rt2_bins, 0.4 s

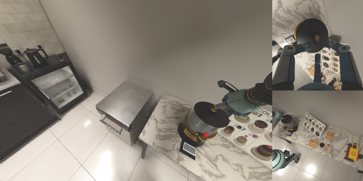R 489 33 398, 48 4 -88, 52 -81 26, 40, tips 0 -28 147, 25 14 147, -24 14 146. Base. Camera 44 253 744, 63 38 -68, 52 -86 0

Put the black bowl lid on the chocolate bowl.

1 128 128 128 128 128 128 183 128 128 128 128 128 128 128 128 128 128 128 128
